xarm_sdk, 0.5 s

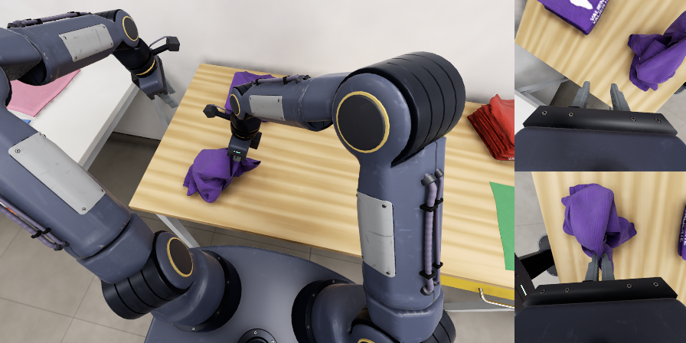R 411 150 956, 0 19 -98, 100 -1 0, 5. L 511 362 1041, 24 -15 -96, -87 -47 -15, 38. Base. Head 12 60. Camera 38 16 1546, 49 10 -87, 21 -98 0
right.set_servo_cartesian([410.8, 150.4, 956.2, 179.8, -11.1, 89.5])
right.set_gripper_position(39)
left.set_servo_cartesian([510.7, 362.1, 1041.3, -171.3, -13.9, -63.8])
left.set_gripper_position(296)
base.move(0.0, 0.0, 0.0)
head.move(12.0, 59.9)

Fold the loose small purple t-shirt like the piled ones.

right.set_servo_cartesian([422.4, 129.6, 1025.8, 179.6, -18.2, 88.2])
right.set_gripper_position(0)
left.set_servo_cartesian([507.8, 356.4, 1043.0, -172.9, -20.0, -66.6])
base.move(0.0, 0.2, 0.0)
